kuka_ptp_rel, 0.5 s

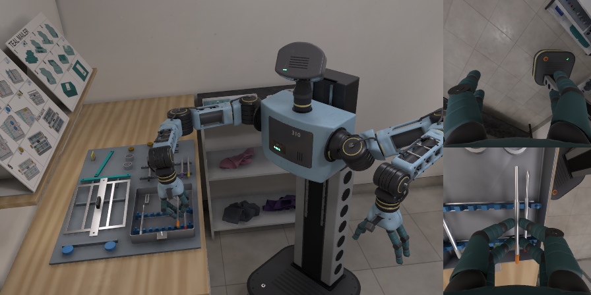R joints 90 33 -83 80 96 -97 -94, 522 -142 60, -9 7 -99, -79 60 12, 3, tips 19 -10 130, 19 9 131, -19 9 131, -19 -10 131. L joints 50 134 -47 132 118 -81 96, 252 441 111, 0 0 -100, 0 -100 0, 112, tips 19 66 131, 19 -66 131, -19 -66 131, -19 66 131. Torso joints 601. Base. Camera 1131 837 980, -55 -66 -51, -74 67 -6

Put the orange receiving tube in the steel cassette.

R: PTP_REL {A1 -2.05, A2 0.07, A3 -0.73, A4 0.04, A5 -1.11, A6 1.60, A7 -0.35}
R: GRIP(0.0)
R: SET_thumb({thumb_x 0.0, thumb_y -1.1, thumb_z 0.5})
R: SET_index({index_x 0.0, index_y 1.6, index_z 0.7})
R: SET_middle({middle_x 0.0, middle_y 1.6, middle_z 0.7})
R: SET_ring({ring_x 0.0, ring_y -1.6, ring_z 0.7})
